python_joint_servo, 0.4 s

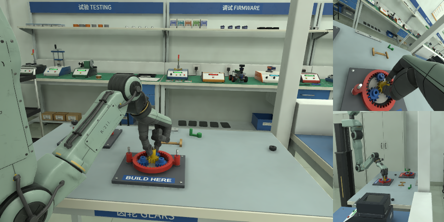R joints 29 -4 132 -4 -90 5, 458 -203 69, 2 -1 -100, 81 -58 2, 4, tips 20 40 148, 21 71 150, 8 54 76, -14 52 67. Torso joints 613. Base. Camera -249 -301 415, 96 8 -29, 8 -100 2
arm.servo_j([0.504, -0.078, 2.303, -0.072, -1.563, 0.094])
arm.gripper.move(0.004)
arm.move_thumb(0.020, 0.040, 0.148)
arm.move_index(0.021, 0.071, 0.150)
arm.move_middle(0.008, 0.054, 0.076)
arm.move_ring(-0.014, 0.052, 0.067)
torso.move(0.613)
base.move(0.000, 0.000, 0.000)

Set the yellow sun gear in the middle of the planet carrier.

arm.servo_j([0.504, -0.088, 2.292, -0.072, -1.540, 0.096])
arm.gripper.move(0.000)
arm.move_thumb(0.022, 0.054, 0.144)
arm.move_index(0.024, 0.057, 0.145)
